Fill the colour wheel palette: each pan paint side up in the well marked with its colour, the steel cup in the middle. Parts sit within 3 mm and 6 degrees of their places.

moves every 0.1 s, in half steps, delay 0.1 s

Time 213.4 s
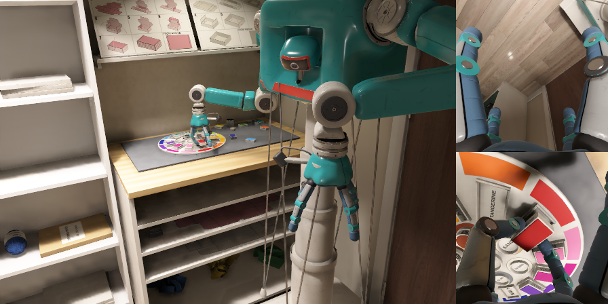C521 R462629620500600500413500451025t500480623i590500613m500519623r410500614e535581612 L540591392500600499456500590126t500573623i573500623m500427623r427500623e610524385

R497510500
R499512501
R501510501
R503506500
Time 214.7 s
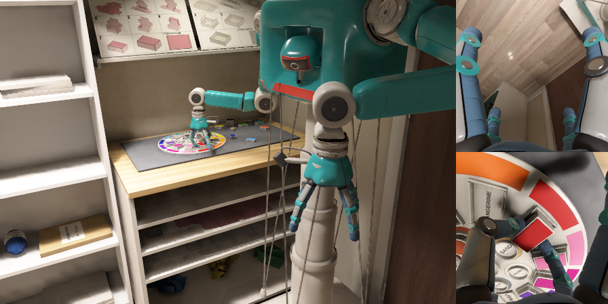C521 R462632620500600500413500451026t500480623i590500613m500519623r410500614e534582611 L540591392499600499456500590126t500573623i573500623m500427623r427500623e610524385

R500484500t500495500m500505500
R501472501t500493500i503500498m500507500r497500498
R507464507t500496500i504500497m500506500r496500496
R515462516500502500500r496500496
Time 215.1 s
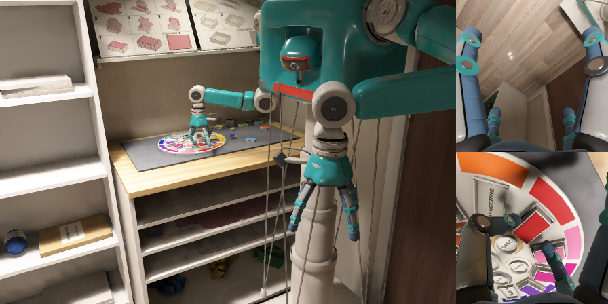C521 R462628620500600500413500451039t500473623i591500612m500525623r408500612e534581612 L540591392500600499456500590126t500573623i573500623m500427623r427500623e610524385

R532472533500508500500i503500498r497500497
R553486552500512500500m500501500r497500497
R574496573500516500500i502500498m500501500e562490515
R589498590500520500500i502500499e570486514
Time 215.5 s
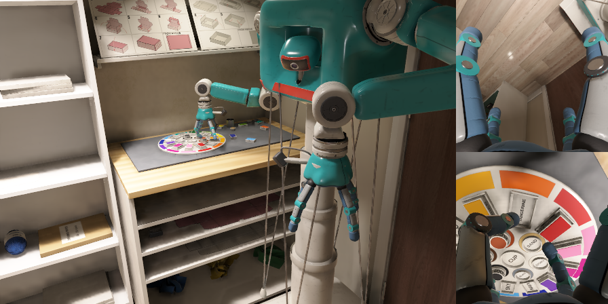C521 R471624629500600500410500457042t500472623i595500610m500528623r408500612e540580615 L540591392500600499456500590126t500573623i573500623m500427623r427500623e610524385

R593500594500520500500
R593506591500520500500
R578518577500518500500
R562528563501514499500
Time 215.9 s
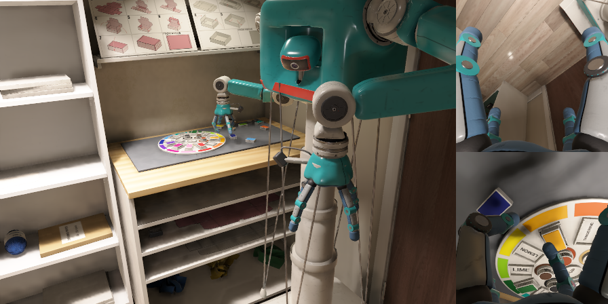C521 R490625649499600500404499471043t500472623i597500608m500528623r408500612e555576619 L540591392500600499456500590126t500573623i573500623m500427623r427500623e610524385

R539526540501508499500
R521520521500504500500
R507510507
hold
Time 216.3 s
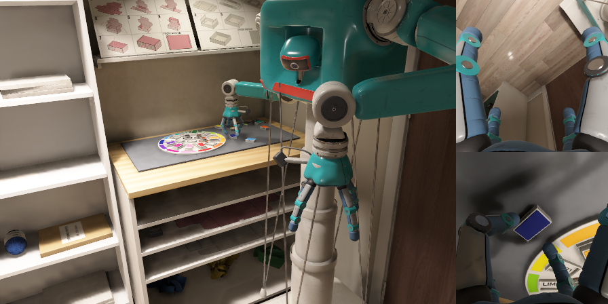C521 R498631656500600500403500476043t500472623i596500608m500528623r408500612e560574620 L540591392499600499456500590126t500573623i573500623m500427623r427500623e610524385

hold
R500498500
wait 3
R499498499
hold
hold
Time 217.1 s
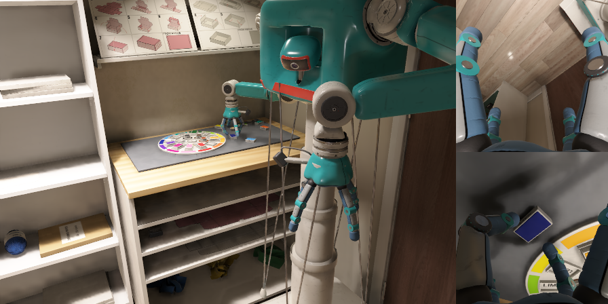C521 R498631656500600500403500476043t500472623i596500608m500528623r408500612e561574620 L540591392499600499456500590126t500573623i573500623m500427623r427500623e610524385

hold
R500504500t500504500m500495500r495500496
R500510500
R500516500t500504500m500495500
R500516500t500504500m500495500
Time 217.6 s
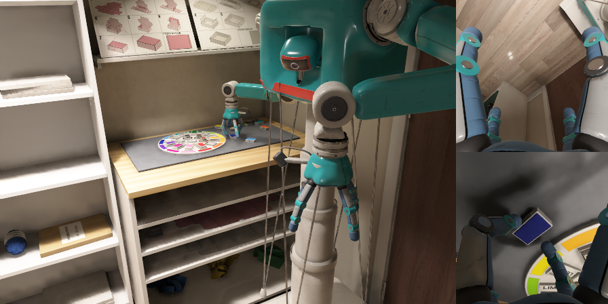C521 R498633656500600500403500476036t500475623i596500608m500524623r405500610e560574620 L540591392499600499456500590126t500573623i573500623m500427623r427500623e610524385

R499512499t500504500m500495500
R500506500t500504500m500495500
Rt500504500m500495500
Rt500504500m500495500
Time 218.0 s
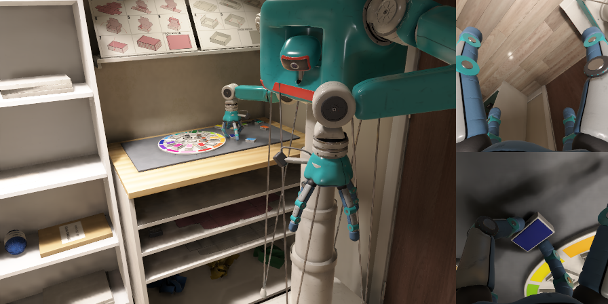C521 R498635656500600500403500476026t500480623i596500608m500520623r404500609e560575619 L540591392499600499456500590126t500573623i573500623m500427623r427500623e610524385

Rt500501499i498500501m500496498r501500500
R500496500i497500503r502500501
R496486499500498500500i496500503r502500502
R484470497500492500500t500502499i496500503m500498499
R460454494500480500500e476498518
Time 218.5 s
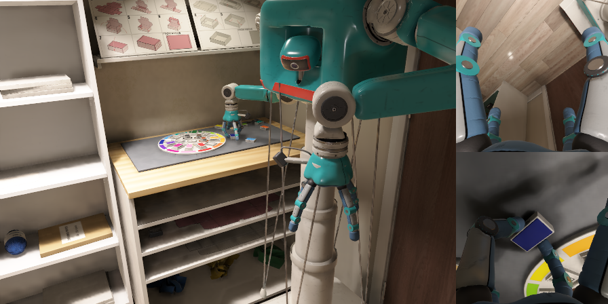C521 R497634656500600500403500476025t500479623i594500611m500518623r408500612e560575619 L540591392500600499456500590126t500573623i573500623m500427623r427500623e610524385

R433446488500466500500
R404460485500452500500
R383478482500442500500
R374490479500438500500i499500501
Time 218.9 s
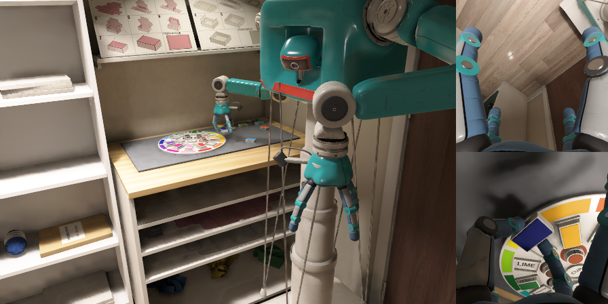C521 R483625653500600500412500453025t500480623i591500613m500518623r407500611e551574626 L540591392499600499456500590126t500573623i573500623m500427623r427500623e610523385

R374496479500436500500e387486528
R374498479500436500500e383482517
R371496479500436500500e379474510
R374498479500436500500e378468502
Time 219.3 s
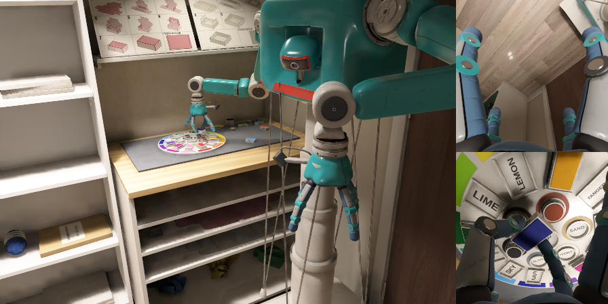C521 R456624649500600500444500417025t500480623i590500613m500519623r407500611e526570633 L540591392499600499456500590126t500573623i573500623m500427623r427500623e610523385

R378500480499438501500e379462489
R397510484499448501500
R421520486501460501500
R453522493501474501500
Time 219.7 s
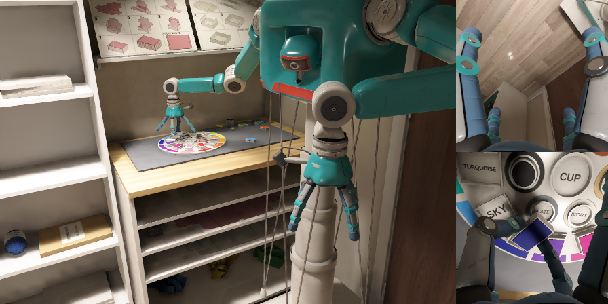C521 R430625644500600499485500401025t500480623i590500614m500519623r407500611e500562631 L540591392499600499456500590126t500573623i573500623m500427623r427500623e610523385

R479514497500486500500
R494506500
R500500500
hold
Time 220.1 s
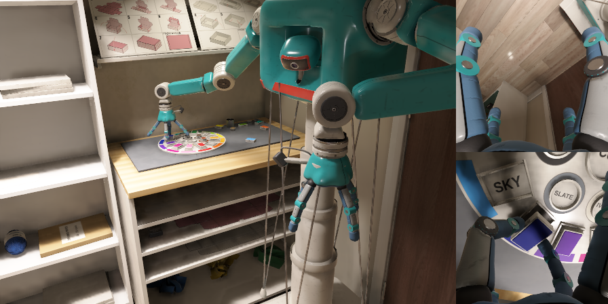C521 R423629643500600500499500400025t500480623i590500614m500519623r407500611e491559627 L540591392500600499456500590126t500573623i573500623m500427623r427500623e610523385

hold
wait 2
R503502500
R504506501
R501510501
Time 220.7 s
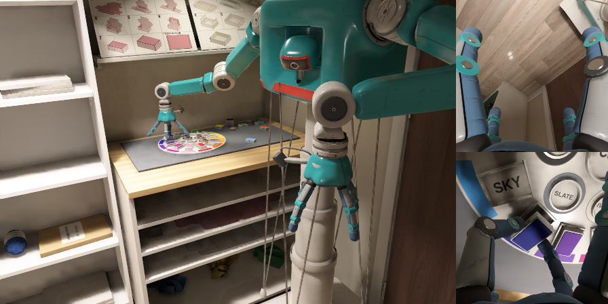C521 R423629643500600500498500400025t500480623i590500614m500519623r407500611e491559627 L540591392500600499456500590126t500573623i573500623m500427623r427500623e610523385

R500510500
R500508500
R501506501
hold
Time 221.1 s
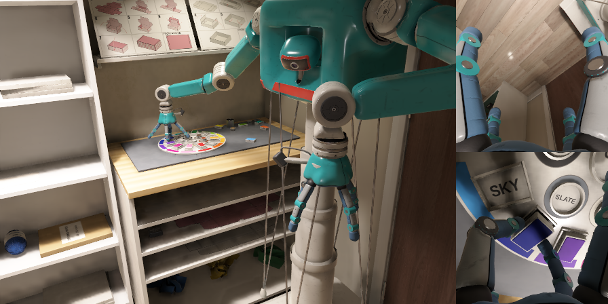C521 R423632643500600500498500400025t500480623i590500614m500519623r407500611e491559626 L540591392500600499456500590126t500573623i573500623m500427623r427500623e610523385

hold
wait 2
Rt500501500m500499500
R500496500t500501500m500500501
Rt500498500m500502500
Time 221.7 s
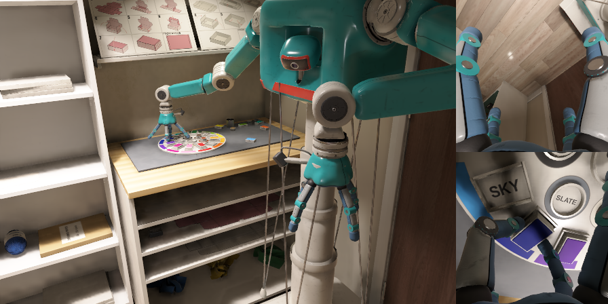C521 R423632643500600500498500400026t500479623i590500614m500518623r407500611e490559626 L540591392500600499456500590126t500573623i573500623m500427623r427500623e610523385

R501494501t500497500m500503500
R501482501t500496500m500504499
R506470502500502500500t500494500i502500498m500508500r499500499
R522462511i504500497r498500498
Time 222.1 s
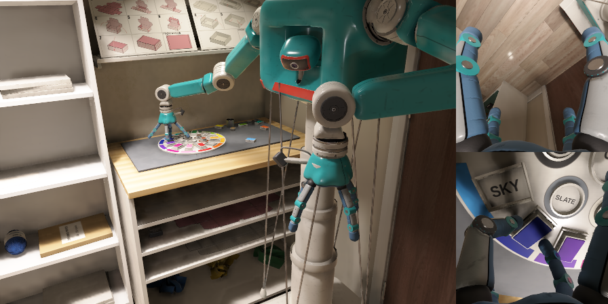C521 R423631644500600500498500400031t500477623i590500614m500521623r407500611e491559627 L540591392500600499456500590126t500573623i573500623m500427623r427500623e610523385

R541462526500504500500i505500496
R569474543500508500500i504500497r497500497
R593488555500510500500i503500498
R607496563500510500500
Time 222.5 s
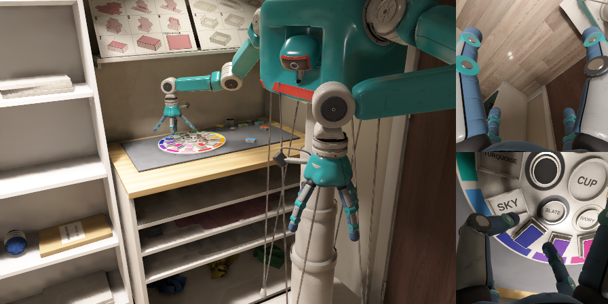C521 R432624649500600500495500400042t500472623i594500610m500528623r407500612e502561634 L540591392500600499456500590126t500573623i573500623m500427623r427500623e610523385

R613498565500510500500r498500498e604508533
R616498565500512500500e602504526
R615498567500512500500i501500499r498500498e601496525
R615498567500510500500r496500496e595490520
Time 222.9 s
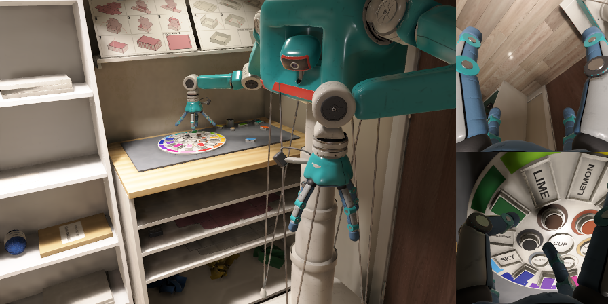C521 R456624663500600500486500401043t500472623i595500609m500528623r408500612e525562642 L540591392500600499456500590126t500573623i573500623m500427623r427500623e610523385

R616498568500512500500
R615500567500512500500
R610506563500510500500
R594520554500510500500
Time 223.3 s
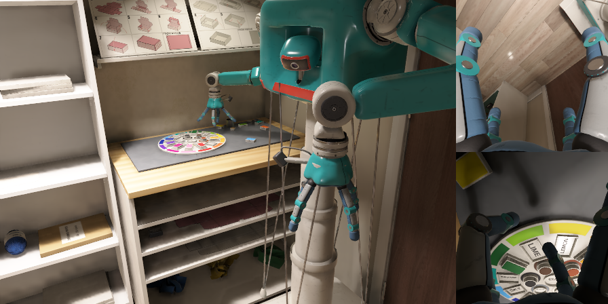C521 R481624678500600500478500403043t500472623i595500609m500528623r408500612e545559646 L540591392500600499456500590126t500573623i573500623m500427623r427500623e610523385

R573532544500508500500
R547530528
R523520513501502499500
R507510504
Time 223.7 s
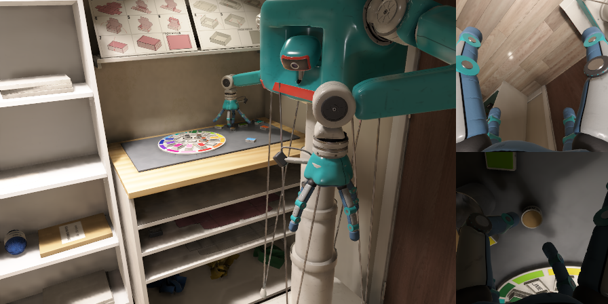C521 R497630687500600500472500404043t500472623i595500609m500528623r408500612e554557646 L540591392499600499456500590126t500573623i573500623m500427623r427500623e610524385

hold
R500498500
hold
Rt500504500i501500499m500495500
R500504500
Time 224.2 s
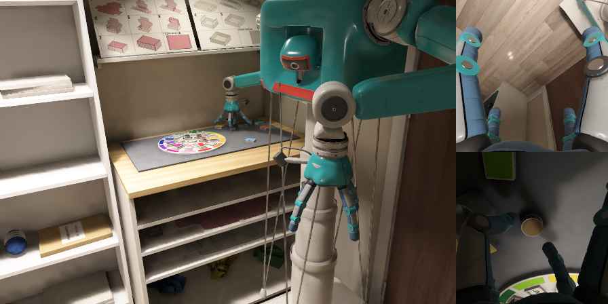C521 R498631688500600501472501404042t500472623i595500609m500528623r408500612e554558645 L540591392499600499456500590126t500573623i573500623m500427623r427500623e610524385

R500512500t500505500m500495500
R500516500t500505500m500494500
R500518500t500504500m500494500
R500514500t500505500m500494500
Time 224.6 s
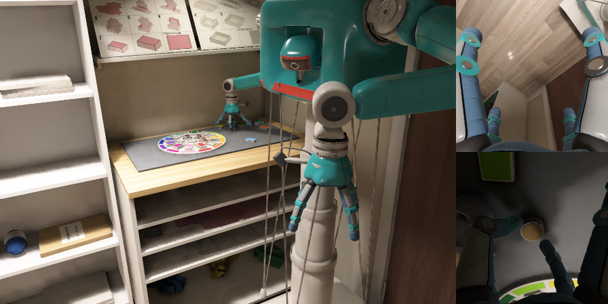C521 R498634688500600501472501404030t500478623i595500610m500521623r408500612e553558645 L540591392499600499456500590126t500573623i573500623m500427623r427500623e610524385

R500506500t500504500m500494499
Rt500501500m500497499e496506496
R500500500t500501499i500500499m500496498r497500498
Ri499500501r498500498
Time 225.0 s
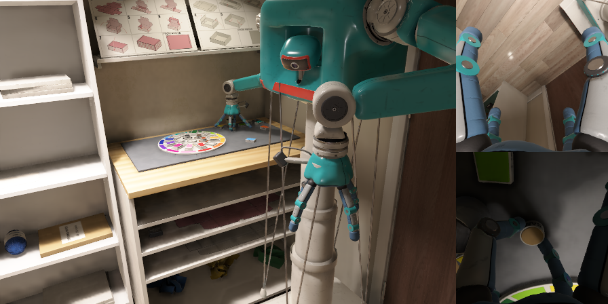C521 R498635688500600501472501404025t500480624i595500610m500519624r408500612e552559644 L540591392499600499456500590126t500573623i573500623m500427623r427500623e610523385

R500498500t500502499i499500501r499500499
R500484500r501500500
R500468497m500497499r503500502
R492450488500504500500
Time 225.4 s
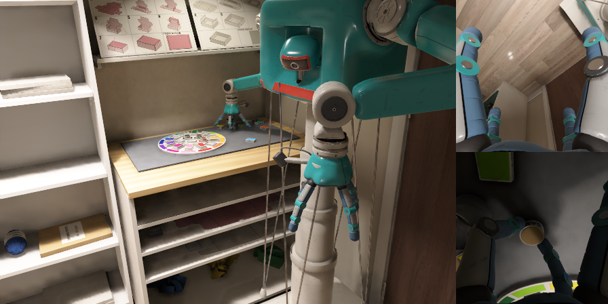C521 R498634688500600501472501404025t500480623i593500611m500518623r408500612e552559644 L540591392500600499456500590126t500573623i573500623m500427623r427500623e610523385

R479440473497508500500
R460448449497514500500
R443464426500520500500e488522484
R431482406500524500500e471538472
